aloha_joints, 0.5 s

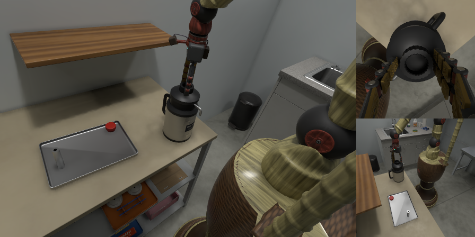R joints 0 0 26 110 0 43 133, 488 2 1043, 1 -1 -100, 73 -68 1, 66. Torso joints 255. Base. Camera 37 512 1454, 51 -56 -65, -64 -76 16
[-0.005, -0.001, 0.456, 1.922, -0.007, 0.753, 2.326, 0.50, 0.255, 0.000, 0.000, 0.000]

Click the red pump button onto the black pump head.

[-0.007, -0.025, 0.431, 1.916, -0.001, 0.805, 2.324, 0.51, 0.255, 0.000, 0.000, 0.000]
